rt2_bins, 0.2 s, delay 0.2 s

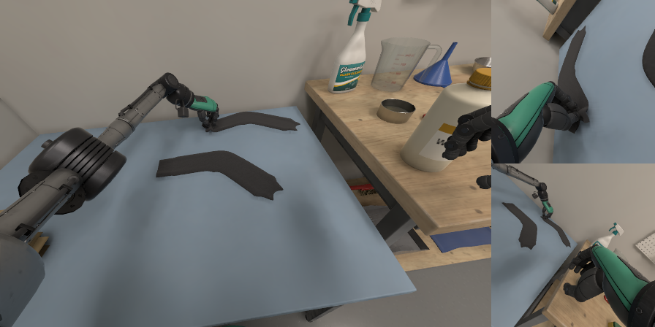R 410 -214 1032, 22 15 -96, 79 55 26, 30, tips 15 24 124, 21 69 125, 4 69 125, -13 70 122, -28 72 109. L 746 318 817, 21 10 -97, -62 79 -5, 0, tips 15 -40 124, 21 -51 126, 3 -47 125, -13 -47 121, -28 -49 109. Base. Head 14 33. Camera 179 21 1218, 68 20 -71, 24 -97 -5

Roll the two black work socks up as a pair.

0 128 128 128 128 128 128 175 128 128 128 128 128 128 128 128 128 128 128 128 128 128 128 126 126 142 128 126 127 255 128 128 128 128 128 128 128 128 128 128 128 128 128 128 128 128 128 128 128 128
